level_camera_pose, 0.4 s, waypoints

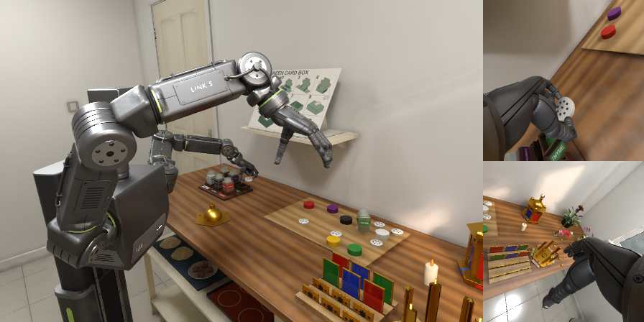R 114 192 625, 0 100 0, 97 0 -23, 81, tips 13 -10 103, 18 89 104, 3 90 105, -11 90 102, -24 88 86. L 7 534 1450, 0 100 -1, -92 -1 -39, 23, tips 13 -14 91, 13 -64 91, 5 -37 57, -9 -34 51, -18 -34 46. Base. Camera 1491, -1 29 96, 100 5 0
R529548406500600500597500477081t500500500i500500500m500500500r500500500l500500500 L502633613500600499408499461023t500500500i500500500m500500500r500500500l500500500 B500500500

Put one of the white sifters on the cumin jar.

L489630638500600500420500440008t500496499i500504499
